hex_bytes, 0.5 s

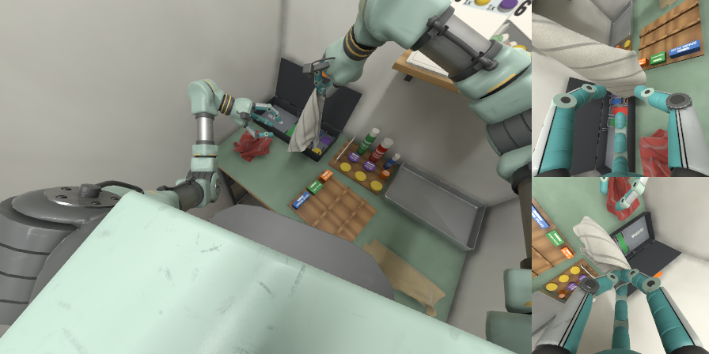R 155 317 459, -13 89 44, 17 -42 89, 0, tips 0 -5 148, 6 3 148, -9 7 148. L 21 473 479, 88 47 -7, -25 35 -90, 47, tips 0 31 147, 27 -16 147, -28 -16 147. Base. Head 22 60. Camera 1529, 0 87 50, 100 0 0

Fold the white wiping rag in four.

8538C58187F67E0B6BAF1800800800800800800800800800800800800800800800AA8800800800800800800800800800800800800800800
